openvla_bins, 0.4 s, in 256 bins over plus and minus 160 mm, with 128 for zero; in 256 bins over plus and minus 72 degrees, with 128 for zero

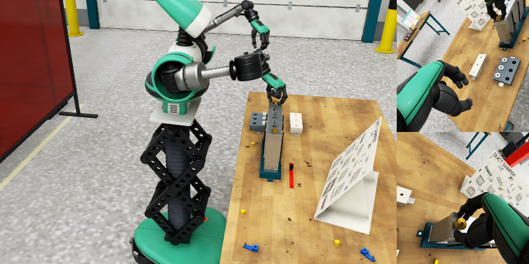R 353 -143 1883, 0 89 46, 88 22 -42, 29, tips 14 25 124, 24 69 125, 6 69 125, -10 40 64, -22 40 59. L 315 -445 2155, -1 88 48, -70 -35 63, 29, tips 15 -25 125, 24 -68 125, 7 -69 125, -10 -40 66, -22 -39 60. Base. Camera 1012, 0 -87 -49

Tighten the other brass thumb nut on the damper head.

127 128 128 129 52 87 77 128 128 128 128 128 128 128 128 128 128 128 129 128 128 129 128 128 128 128 128 128 77 128 128 128 128 128 128 128 128 128 128 128 128 128 128 128 128 128 128
